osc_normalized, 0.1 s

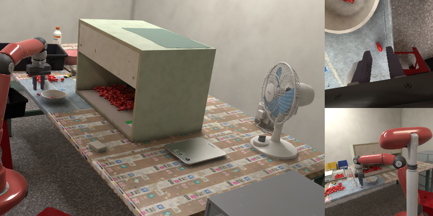R 380 322 42, 0 0 -100, -100 -8 0, 27. Camera -223 -1542 734, 56 74 -36, 82 -56 12

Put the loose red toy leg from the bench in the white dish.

[-0.001, 0.004, -0.048, 0.000, 0.000, 0.000, 0.51]
